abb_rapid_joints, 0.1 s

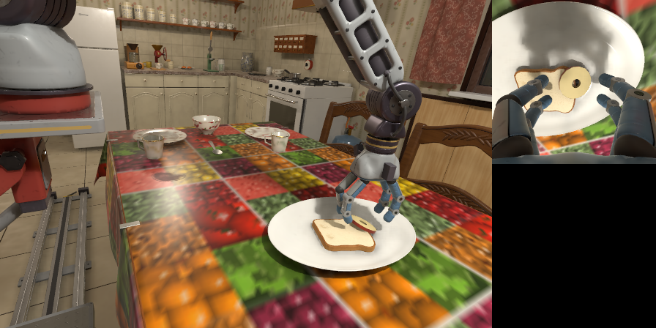R joints 28 68 73 0 39 -8, 810 -319 53, 1 -1 -100, 94 -33 1, 76, tips 19 -46 147, 18 46 147, -18 46 147, -18 -46 147. Torso joints 529. Base. Camera 311 -663 369, 44 81 -37, 89 -45 6
MoveAbsJ [27.9,68.1,72.8,-0.5,38.6,-8.0], vmax, fine, tool0;
g_MoveTo 75.5;
Set_thumb [19.0,-45.9,146.6];
Set_index [18.4,45.6,146.5];
Set_middle [-18.4,46.1,146.6];
Set_ring [-18.4,-45.8,146.8];
Set_torso [528.8];
Set_base [0.0,0.0,0.0];

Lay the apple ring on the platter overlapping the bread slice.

MoveAbsJ [27.9,62.6,81.2,-0.7,33.0,-7.8], vmax, fine, tool0;
g_MoveTo 75.7;
Set_thumb [18.9,-45.7,146.8];
Set_middle [-18.4,45.9,146.3];
Set_ring [-18.4,-46.2,146.8];
Set_base [0.0,0.1,0.0];
